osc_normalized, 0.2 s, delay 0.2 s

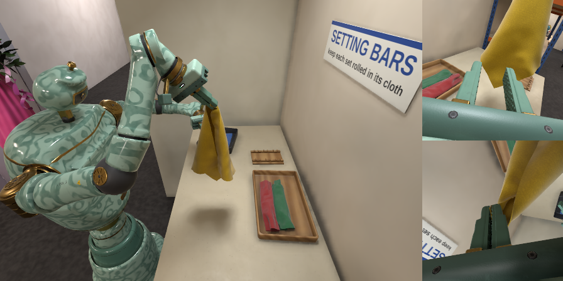R 576 -68 537, 63 24 -74, -77 22 -59, 2. L 546 160 298, 42 -91 -3, -91 -42 5, 31. Base. Camera 616 -607 786, -8 82 -57, 100 5 -5

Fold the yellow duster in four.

[0.016, 0.002, 0.007, -0.059, -0.045, -0.096, 1.00, 0.000, 0.000, 0.000, 0.000, 0.000, 0.000, 0.45, 0.000, 0.000, 0.000]
